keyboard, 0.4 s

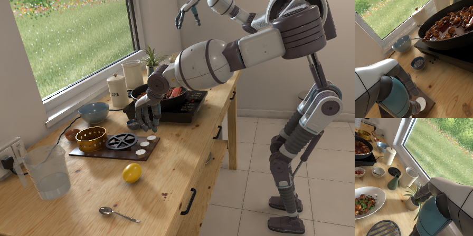R 55 247 1961, 0 100 0, -96 1 -29, 119, tips 21 -14 152, 30 130 154, 6 130 155. L -158 507 1009, 0 100 0, 79 0 -62, 13, tips 21 -40 153, 30 -73 155, 6 -74 154. Base. Camera 1461, -4 43 90, 100 10 0

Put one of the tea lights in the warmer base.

L> z37 thumb 0 5 0 index 0 -9 0 middle 0 -8 0
